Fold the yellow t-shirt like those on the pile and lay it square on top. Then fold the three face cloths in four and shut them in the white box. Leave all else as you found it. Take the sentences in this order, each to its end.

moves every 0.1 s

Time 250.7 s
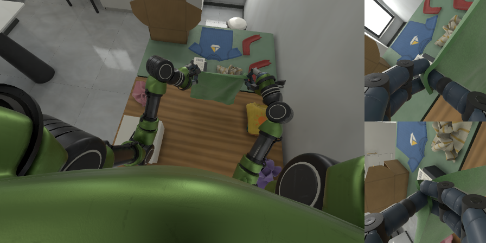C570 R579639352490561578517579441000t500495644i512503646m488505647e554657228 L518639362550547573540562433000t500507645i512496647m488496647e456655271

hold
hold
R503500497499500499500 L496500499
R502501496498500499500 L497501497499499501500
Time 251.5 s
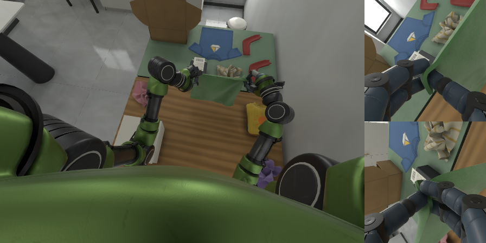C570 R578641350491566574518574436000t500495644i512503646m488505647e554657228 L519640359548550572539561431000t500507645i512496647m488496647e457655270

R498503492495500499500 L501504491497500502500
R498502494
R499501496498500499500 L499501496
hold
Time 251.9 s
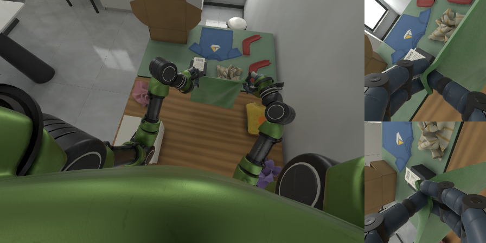C570 R577641348491569572518572433000t500495644i512503646m488505647e554657227 L519641357548553570538560430000t500507645i512496647m488496647e457655270

L499500498
hold
hold
hold
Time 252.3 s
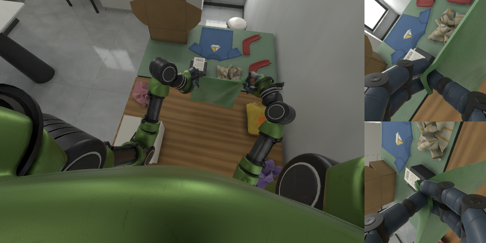C570 R577641348492569571519572433000t500495644i512503646m488505647e554657228 L519641357548553570538560430000t500507645i512496647m488496647e457655270

B493500500
B479500500
B463500500
B453500501
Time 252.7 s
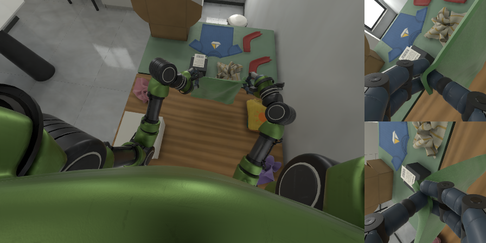C569 R573638348492570571518571432000t500495644i512503646m488505647e549653228 L515638357548553570537560429000t500507645i512496647m488496647e452652270

B448500501
B451500500
B461500500
B478500500
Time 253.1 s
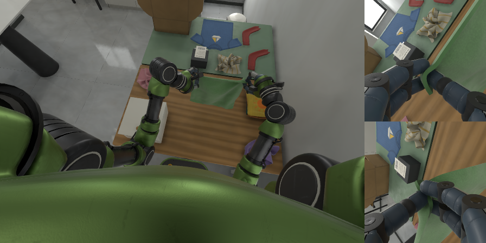C568 R576639349491569572519572433000t500495644i512503646m488505647e554656231 L517639357547552571538561430000t500507645i512496647m488496647e456654273

hold
hold
hold
hold
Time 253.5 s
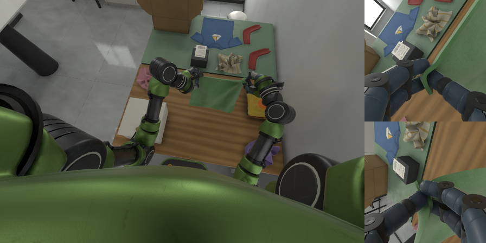C568 R577642356491570571519571432000t500495644i512503646m488505647e553657234 L518642365548553570538560429000t500507645i512496647m488496647e456655276

L498497494500500500500
R499497494 L498497494
hold
hold
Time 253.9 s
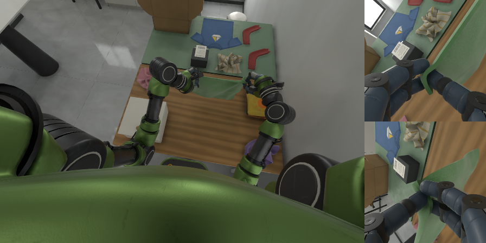C568 R576640349491569571519572433000t500495644i512503646m488505647e553656229 L517640358547553571538560430000t500507645i512496647m488496647e456654270

hold
hold
hold
hold
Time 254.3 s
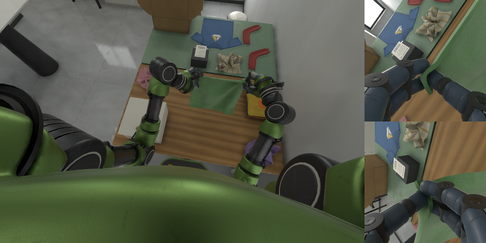C568 R577642356491569571519572433000t500495644i512503646m488505647e554657235 L518641364548553570538560429000t500507645i512496647m488496647e456655277

hold
hold
L500500500
hold
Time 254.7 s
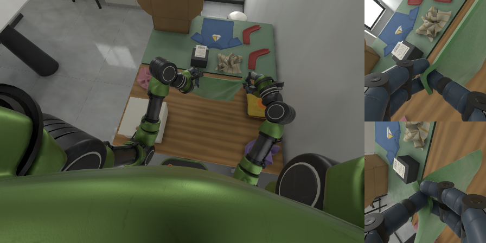C568 R577642356491569571519572433000t500495644i512503646m488505647e554657235 L519641365548553570538560429000t500507645i512496647m488496647e456655277

hold
R499499499
hold
hold
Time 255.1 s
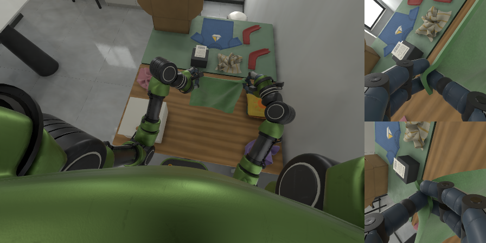C568 R577641356492569571519572433000t500495644i512503646m488505647e554657235 L519641365548553570538560429000t500507645i512496647m488496647e456655277

hold
hold
hold
hold
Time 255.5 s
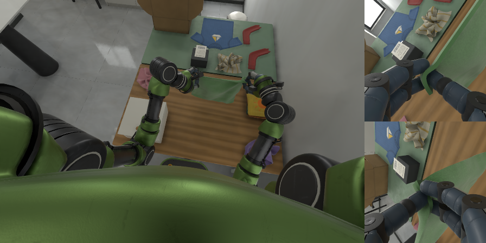C568 R577641356492569571519572433000t500495644i512503646m488505647e554657235 L519641365548553570538560429000t500507645i512496647m488496647e456655277

hold
hold
hold
hold
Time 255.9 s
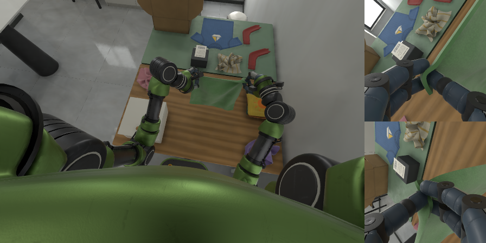C568 R577641356492569571519572433000t500495644i512503646m488505647e554657235 L519641365548553570538560429000t500507645i512496647m488496647e456655277

hold
hold
hold
hold
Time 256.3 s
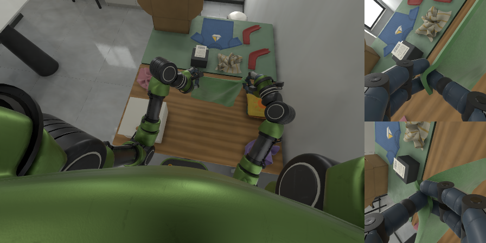C568 R577641356492569571519572433000t500495644i512503646m488505647e554657235 L519641365548553570538560429000t500507645i512496647m488496647e456655277

hold
hold
hold
hold
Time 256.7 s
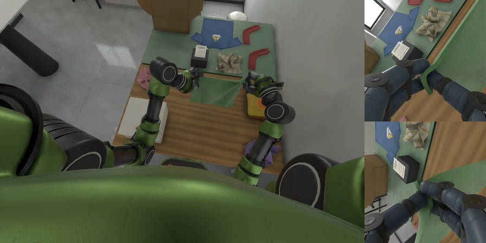C568 R577641356492569571519572433000t500495644i512503646m488505647e554657235 L519641365548553570538560429000t500507645i512496647m488496647e456655277

hold
hold
hold
hold
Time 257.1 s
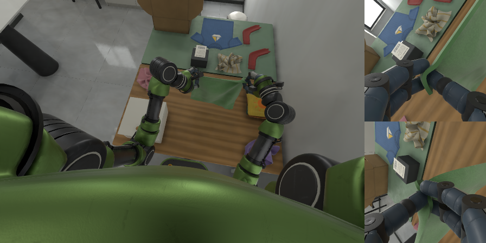C568 R577641356492569571519572433000t500495644i512503646m488505647e554657235 L519641365548553570538560429000t500507645i512496647m488496647e456655277

hold
hold
hold
hold
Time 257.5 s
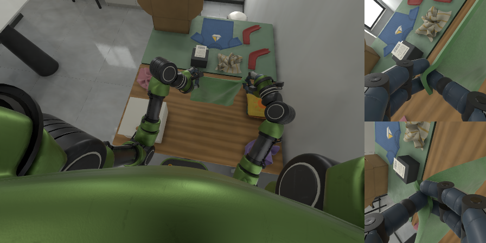C568 R577641356492569571519572433000t500495644i512503646m488505647e554657235 L519641365548553570538560429000t500507645i512496647m488496647e456655277

hold
hold
hold
hold
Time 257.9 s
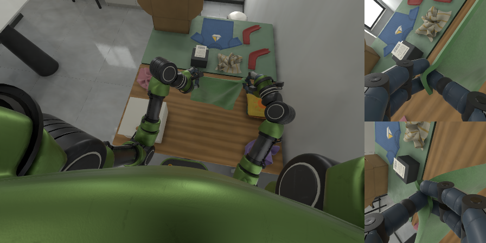C568 R577641356492569571519572433000t500495644i512503646m488505647e554657235 L519641365548553570538560429000t500507645i512496647m488496647e456655277

hold
hold
hold
hold
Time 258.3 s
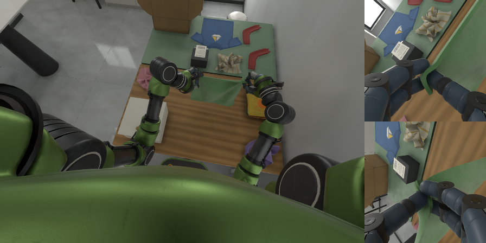C568 R577641356492569571519572433000t500495644i512503646m488505647e554657235 L519641365548553570538560429000t500507645i512496647m488496647e456655277

hold
hold
hold
hold
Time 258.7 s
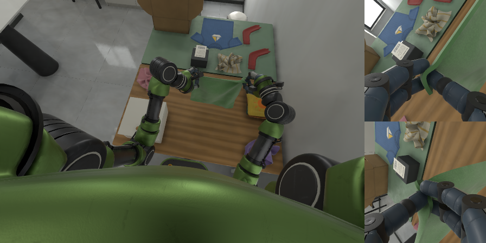C568 R577641356492569571519572433000t500495644i512503646m488505647e554657235 L519641365548553570538560429000t500507645i512496647m488496647e456655277

hold
hold
hold
hold
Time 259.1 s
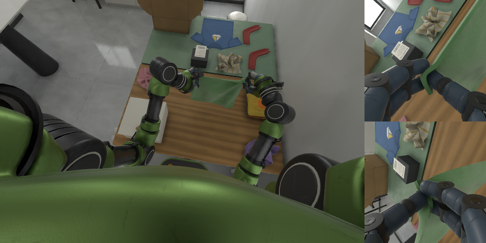C568 R577641356491569571519572433000t500495644i512503646m488505647e554657235 L519641365548553570538560429000t500507645i512496647m488496647e456655277

hold
hold
hold
hold
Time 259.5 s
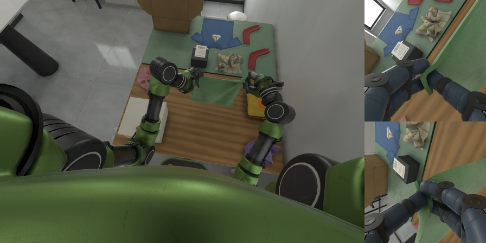C568 R577641356492569571519572433000t500495644i512503646m488505647e554657235 L519641365548553570538560429000t500507645i512496647m488496647e456655277

hold
hold
hold
hold
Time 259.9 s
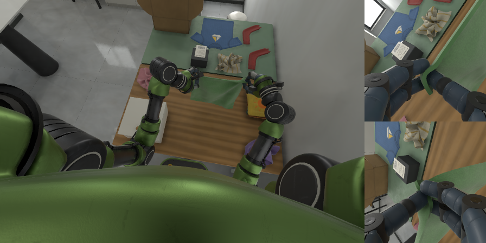C568 R577641356492569571519572433000t500495644i512503646m488505647e554657235 L519641365548553570538560429000t500507645i512496647m488496647e456655277

hold
hold
R500500500 L499500500
R500501502 L499501502
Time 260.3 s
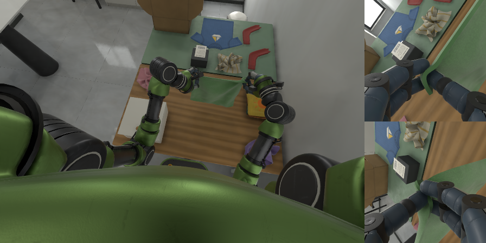C568 R577642356492569571519572433000t500495644i512503646m488505647e554657235 L519641365548553570538560429000t500507645i512496647m488496647e456655277

R501503505 L500504506
R501505508 L500506509
R501508512 L501509513
R502511515 L501511516
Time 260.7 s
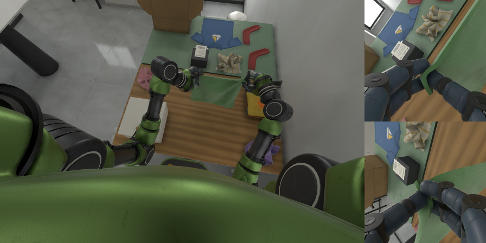C568 R577644360492569571519572433000t500495644i512503646m488505647e555657237 L519644369548553570538560429000t500507645i512496647m488496647e457655278

R502513517 L502513518
R503513518 L502514518500500501500
R503514518 L502515518
R503515517 L502515517499500501500
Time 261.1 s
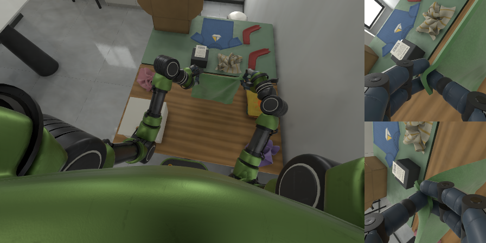C568 R578649366491570571519571433000t500495644i512503646m488505647e556657241 L520649375547554570537560429000t500507645i512496647m488496647e458654281

R503515517 L502515517
R502516517 L502515518499500501500
R502515517 L502516518499500501500
R502516517 L502516518
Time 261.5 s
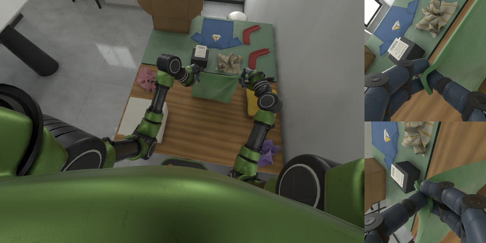C568 R579655373491570571519571433000t500495644i512503646m488505647e558657244 L521655382547555569537559428000t500507645i512496647m488496647e459654284

R503515517 L502515517499500501500
R503515517 L502516516
R503515516 L502515516499500501500
R502516516499500500500 L502516516
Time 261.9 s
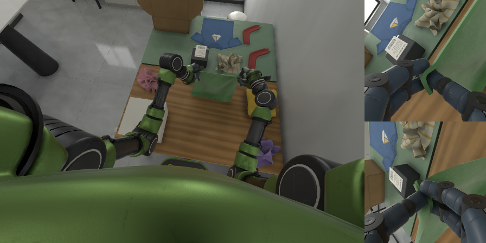C568 R580661379491570571519571433000t500495644i512503646m488505647e559657248 L522661388546557568536559427000t500507645i512496647m488496647e460652288

R502516516 L502516516499500500500
R502516517 L502516517499500500500
R503516517 L502516517499500501500
R503516516 L501516516499500501500
